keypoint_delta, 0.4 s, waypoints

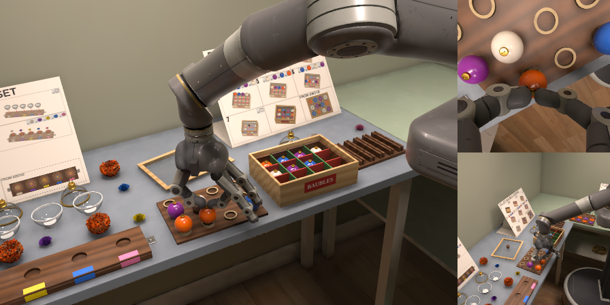R -88 596 816, 0 100 0, 98 0 -19, 2, tips 0 -15 158, 30 108 169, 0 11 160, -30 107 170. Base. Camera 1455, -3 49 87, 100 7 0

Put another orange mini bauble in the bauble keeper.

R499497501505499499496499501t500503498i500497501m500496498r500499500 B500500500
